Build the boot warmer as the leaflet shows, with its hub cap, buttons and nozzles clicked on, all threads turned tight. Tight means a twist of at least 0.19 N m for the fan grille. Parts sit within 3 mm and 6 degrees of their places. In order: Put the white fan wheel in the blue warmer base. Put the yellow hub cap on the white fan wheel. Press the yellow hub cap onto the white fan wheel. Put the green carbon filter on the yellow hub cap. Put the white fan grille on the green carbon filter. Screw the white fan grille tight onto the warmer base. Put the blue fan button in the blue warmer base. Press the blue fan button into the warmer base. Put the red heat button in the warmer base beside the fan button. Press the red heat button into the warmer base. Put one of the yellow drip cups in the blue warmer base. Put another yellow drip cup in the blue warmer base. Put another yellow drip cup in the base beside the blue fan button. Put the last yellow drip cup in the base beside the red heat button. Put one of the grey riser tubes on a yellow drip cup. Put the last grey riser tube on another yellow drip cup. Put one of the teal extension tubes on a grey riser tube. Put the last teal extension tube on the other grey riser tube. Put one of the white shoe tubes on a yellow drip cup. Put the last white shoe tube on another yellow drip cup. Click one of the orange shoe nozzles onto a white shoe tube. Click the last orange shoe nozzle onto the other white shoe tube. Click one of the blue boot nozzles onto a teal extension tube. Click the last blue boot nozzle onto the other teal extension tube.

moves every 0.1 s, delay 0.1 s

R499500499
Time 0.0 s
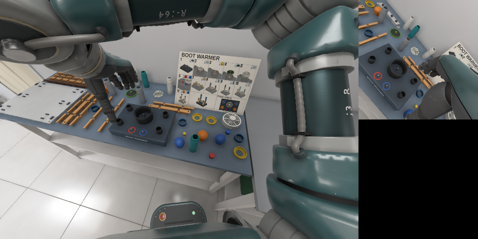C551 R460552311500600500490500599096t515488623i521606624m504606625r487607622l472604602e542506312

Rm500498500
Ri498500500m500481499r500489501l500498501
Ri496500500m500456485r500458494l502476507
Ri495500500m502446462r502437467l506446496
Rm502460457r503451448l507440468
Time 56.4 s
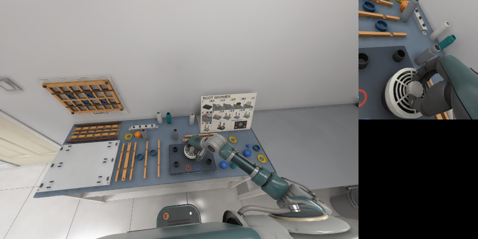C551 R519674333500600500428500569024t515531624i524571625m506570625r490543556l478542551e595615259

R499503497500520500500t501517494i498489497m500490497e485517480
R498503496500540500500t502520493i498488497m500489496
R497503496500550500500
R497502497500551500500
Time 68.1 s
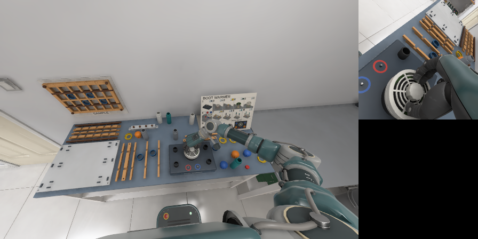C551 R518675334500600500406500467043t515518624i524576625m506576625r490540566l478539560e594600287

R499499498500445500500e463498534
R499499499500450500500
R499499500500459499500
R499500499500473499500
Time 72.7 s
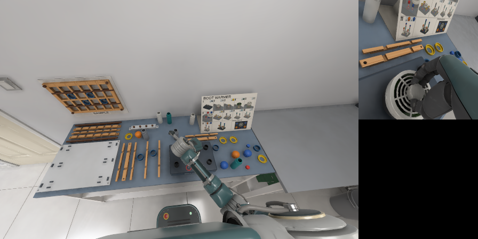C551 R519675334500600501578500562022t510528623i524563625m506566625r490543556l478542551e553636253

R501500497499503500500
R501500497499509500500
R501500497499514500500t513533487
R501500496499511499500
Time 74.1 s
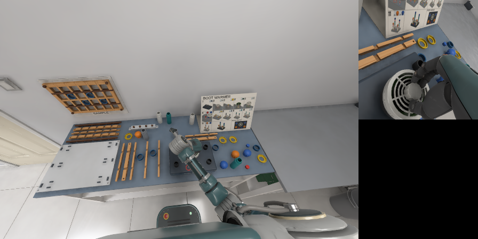C551 R519675334500600501587500550028t511525624i526567625m505568626r490543556l478542551e547637255

R503480500t503488500i498515500m501511500r500499504l501498505
R517479503500499500500t503491500i499511500r500498507l500498504e515497506
R532485506t502495500r500499504l500499506e525496504
R543491508500499500500r500500503e531495500
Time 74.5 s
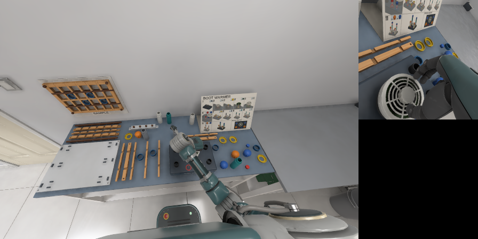C551 R522669334500600500586500550050t513514624i524580625m506579626r490542561l479540554e550636256

R547496508500499500500t501500500r500500502l501500504
R549501508500498500500r500500502l501500502
R549507509
R550511509i499499500r500499501
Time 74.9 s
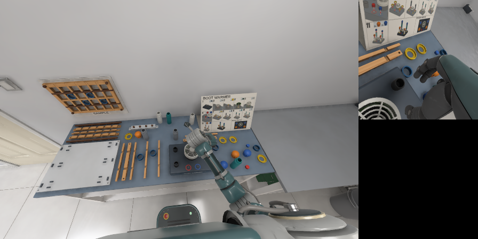C551 R541667338500600500585500552052t515513624i524581625m506581626r490541564l479539559e562634255

R551513509500499499500r500499501e531490494
R552513509501498499500e532488495
R552513509501498500500e529488495
R552513509e525488496
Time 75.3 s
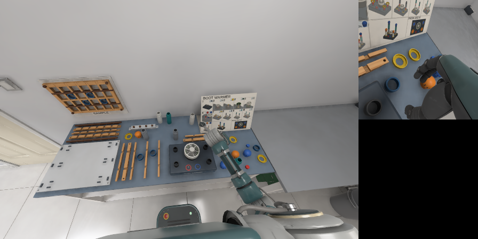C551 R559672342500600500585500553052t515513624i523580625m506581626r490541565l479539559e574630253

R552513509500499500500
R552512509500498499500
R551513509
R551513509501499500500
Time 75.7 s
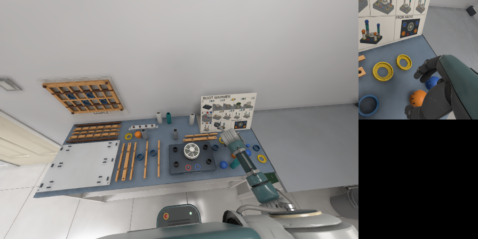C551 R581678346500600499583500555052t515513624i523580625m506581626r490540566l479539559e583626252

R552513510501499500500
R552513509e516487510
R551513509501498499500
R549513509
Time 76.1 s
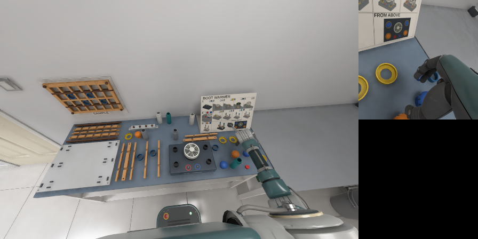C551 R605685351500600500582500557052t515513624i523580625m506581626r490540566l479539559e589621255

R546513508500499500500
R536513506500499500500
R525513503
R512509501
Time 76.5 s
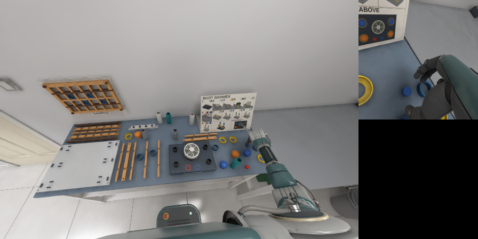C551 R624691355499600499581501559052t515513624i523580625m506581626r490540566l479539559e592617261

hold
hold
hold
Rt500503500i500497500m500497500
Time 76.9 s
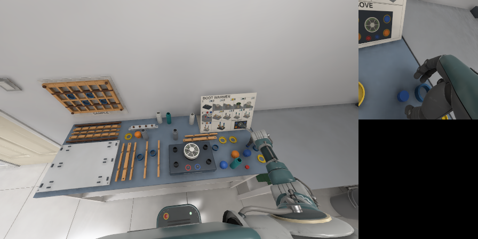C551 R627693356500600500581500559052t515513624i523580625m506581626r490540566l479539559e591617263

Rt500505500i500495500m500495500
Rm500495500
Rt500504500i500495500m500495500
Rt500504500i500495500m500495500
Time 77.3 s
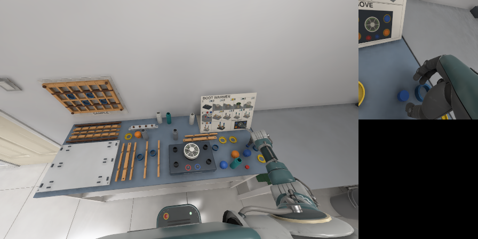C551 R627693356500600500581500559043t515517624i523576625m506576626r490540566l479539559e591617263

hold
Rt500503500
Rt501507499i500496499m500496499
R499501498t500501500i501500500m500499500
R499510498t500504499i500498499m500497499
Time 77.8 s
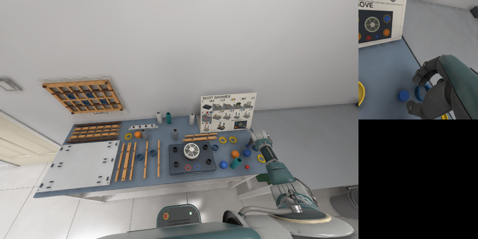C551 R627693356500600500581500559032t515523624i523570625m506571625r490540566l479539559e591617263

R498519499t500498501i500502501m500501501
R498523500
R499521500t500498501
R499516498m500501500
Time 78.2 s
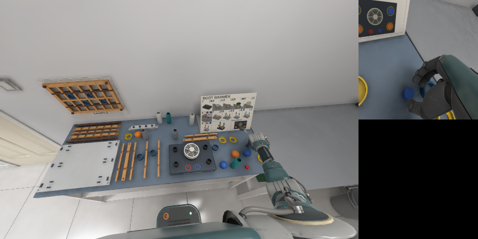C551 R627699356500600500581500559031t515524624i524570625m506569625r490540566l479539559e588618267

R499510498
R499505498
hold
hold
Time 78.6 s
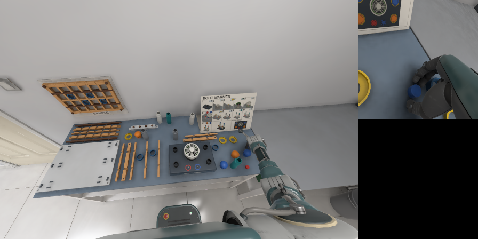C551 R627705355500600500581500559033t515523625i524571626m506571626r490540566l479539559e586619269

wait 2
R499498499
hold
R500498499
hold
R499498499
hold
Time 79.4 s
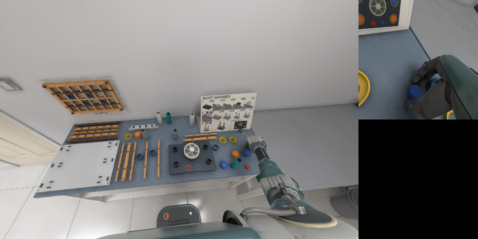C551 R627705356500600500581500559033t515523625i524571626m506571626r490540566l479539559e586619269

Rt500504500i500496500m500496500
Rt500506500i500494500m500494500
Rt500506500i500493500m500494500
Rt500505500i500493500m500494500
Rt500505500i500493500m500494500
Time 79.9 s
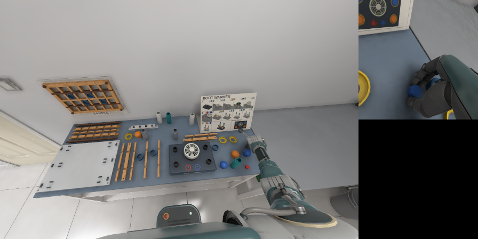C551 R627705356500600500581500559021t515529625i524565626m506565626r490540566l479539559e586619269

Rt500500499i500498499m500494499
Rt500505499i500497499m500498499
Rt501511497i499496498m500498498r500500498l500500498
R499497499t501512497m500498498r500500497
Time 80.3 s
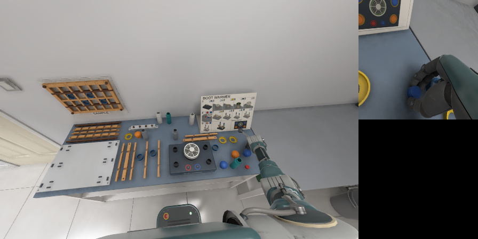C551 R627705356500600500581500559018t515528625i524562626m506562626r490540565l479539559e586619269

R499486499i499495499m500496498r500500497l501500497
R498474498r500500497
R492467495500499500500r500500497l501501498
R484468492500498500500i499494498m500495498r500500497l500500498e515496477
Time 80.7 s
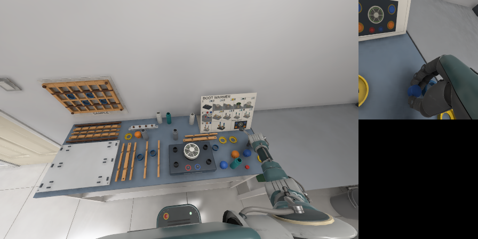C551 R627698355500600500581500559017t515530624i524562626m506562625r490540562l479540556e588618266

R474473489500497500500e512497475
R466479485500497500500r500501497l500500498e508500475
R458485482500496500500
R454489480500496500500l500501498
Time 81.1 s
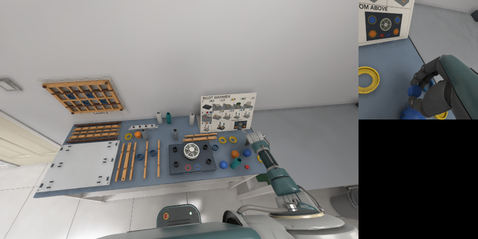C551 R615688351500600500578500562017t515530624i524561626m507562625r490541558l479540554e593618255

R451492479500495500500r499501498l500501498
R449493478500495500500
R449493478500495501500e495505480
R449493478499495501500e495504482
